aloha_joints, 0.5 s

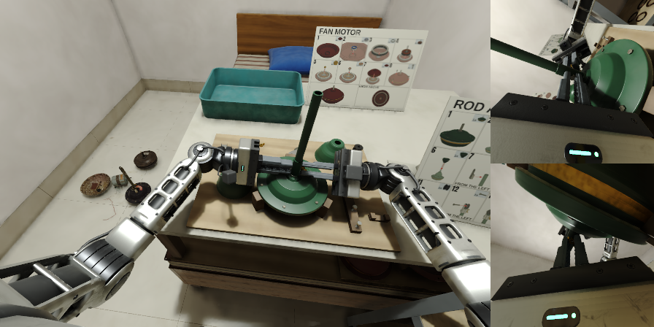R joints 24 27 -25 73 -54 78 51, 453 -90 131, -1 100 3, -81 1 -59, 10. L joints 21 11 -25 83 -80 64 -158, 452 -42 132, 7 -100 -7, -20 6 -98, 9. Torso joints 462. Base. Head 8 49. Camera 117 11 513, 65 10 -75, 15 -99 0
[0.362, 0.200, -0.441, 1.454, -1.391, 1.112, -2.756, 0.08, 0.413, 0.477, -0.435, 1.278, -0.942, 1.360, 0.882, 0.09, 0.462, 0.000, 0.000, 0.000, 0.146, 0.851]

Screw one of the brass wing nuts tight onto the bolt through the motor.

[0.385, 0.242, -0.500, 1.457, -1.340, 1.067, -1.655, 0.00, 0.396, 0.444, -0.360, 1.266, -1.000, 1.412, 0.350, 0.25, 0.462, 0.000, 0.000, 0.000, 0.144, 0.850]
